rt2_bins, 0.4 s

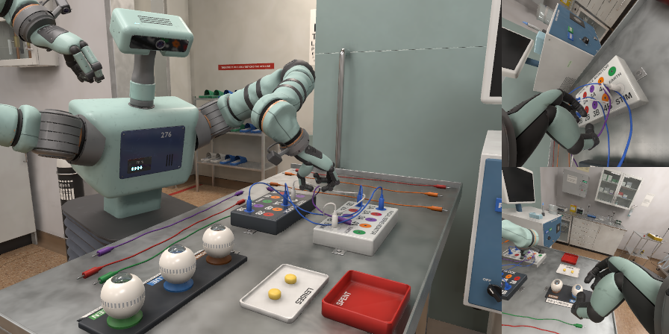R 380 -241 1192, 0 50 -86, 100 0 0, 10, tips 14 23 90, 15 56 91, 5 36 63. L 554 160 956, -24 25 -94, -72 -70 0, 7, tips 15 -25 91, 15 -54 92, 6 -36 62. Base. Camera 1063 -518 1194, -71 67 -21, 69 73 0

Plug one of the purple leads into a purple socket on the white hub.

0 128 128 128 128 128 128 223 128 128 128 128 128 128 128 128 128 129 129 107 127 129 128 232 128 128 128 128 128 128 128 128 128 128 128 128
